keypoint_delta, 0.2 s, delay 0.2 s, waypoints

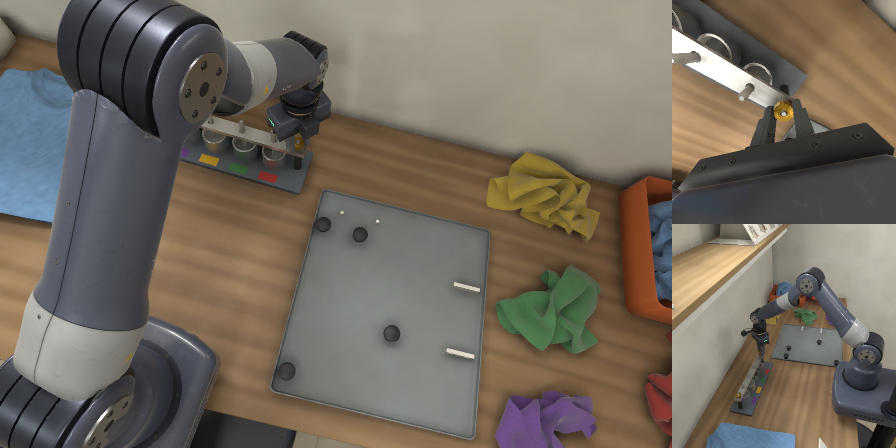R -3 700 462, 0 100 1, 83 0 56, 26. Base. Camera 812, 10 92 38, 99 -11 0

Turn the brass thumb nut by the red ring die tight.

R500500500503500539497500462 B500500500
